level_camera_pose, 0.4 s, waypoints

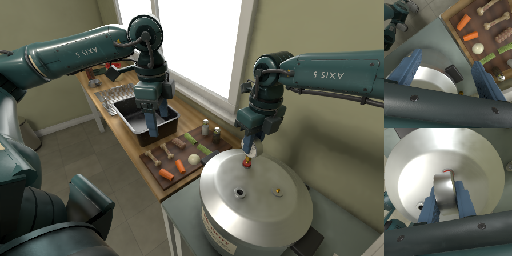R 161 331 344, 0 100 0, 88 0 47, 24. L -86 271 375, 0 100 1, 16 -1 99, 78. Base. Head 35 38. Camera 1420, 0 61 79, 100 0 0
R540583336500600500588500547024 L479568344500600501516499599078 B500500500 E500500

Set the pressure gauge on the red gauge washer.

R540583336500600500588500547014 E497498
